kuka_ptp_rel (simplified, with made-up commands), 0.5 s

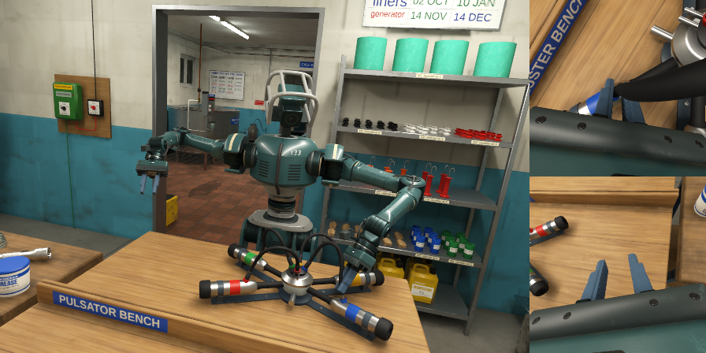R joints 72 110 -68 122 -77 46 -8, 404 -428 260, 67 23 -71, 33 -94 0, 32. L joints 82 65 -96 95 -84 43 -49, 543 287 104, 41 -40 -82, -90 -34 -29, 13. Torso joints 473. Base. Camera 1449 230 633, -95 -21 -24, -23 97 8

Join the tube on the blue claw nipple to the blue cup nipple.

R: PTP_REL {A1 -0.11, A2 -0.34, A3 0.22, A4 -0.06, A5 -0.34, A6 0.18, A7 0.42}
L: PTP_REL {A1 -1.54, A2 -0.93, A3 -0.23, A4 -2.21, A5 0.21, A6 -0.94, A7 -1.34}
L: GRIP(0.0)
